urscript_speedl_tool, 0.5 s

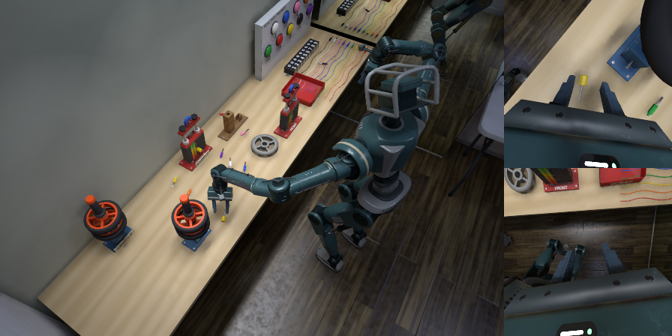R 531 1137 1368, -25 96 11, 39 -1 92, 50. L -161 1434 793, -2 91 -40, -100 1 7, 47. Base. Camera 1521, -1 81 59, 100 1 0

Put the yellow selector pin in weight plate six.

speedl(in_tool([0.000, 0.000, 0.000, 0.00, 0.00, 0.00]), a=5) # right
rq_move(138) # right
speedl(in_tool([-0.009, -0.004, 0.031, 0.00, 0.00, 0.00]), a=5) # left
rq_move(146) # left
set_base([0.000, 0.000, 0.000])
